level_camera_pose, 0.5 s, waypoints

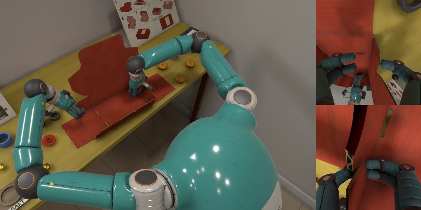R -47 879 808, 4 95 31, -56 28 -78, 0, tips 0 -13 130, 12 3 125, -12 3 129. L -292 815 636, 35 86 38, -64 -8 76, 44, tips 0 31 129, 12 -31 131, -12 -30 131. Base. Camera 883, 4 78 63, 100 -5 0
R488720452504595531444528422000t500500500i500500500m500500500 L427704409535586538436492576044t500500500i500500500m500500500 B500500500

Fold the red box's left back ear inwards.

R488724453506594533444530423000t500508496i500500503m500498499 L437710405528590532436493577045m500501500
